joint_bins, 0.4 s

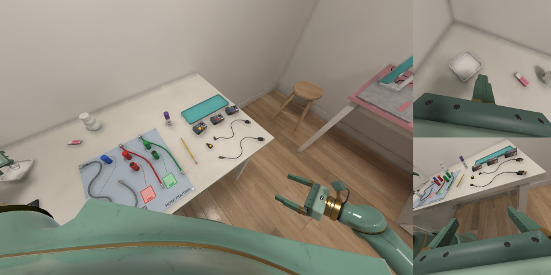R joints -27 49 0 110 -78 47 -92, 323 -260 58, 45 78 -44, 81 -56 -18, 110. L joints -38 44 56 84 -146 55 1, 210 794 115, 40 53 -75, 80 -60 0, 0. Torso joints 340. Base. Camera 135 13 601, 55 10 -83, 18 -98 0

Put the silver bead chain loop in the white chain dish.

128 128 128 128 128 128 128 255 135 132 131 103 123 123 135 0 128 128 128 128
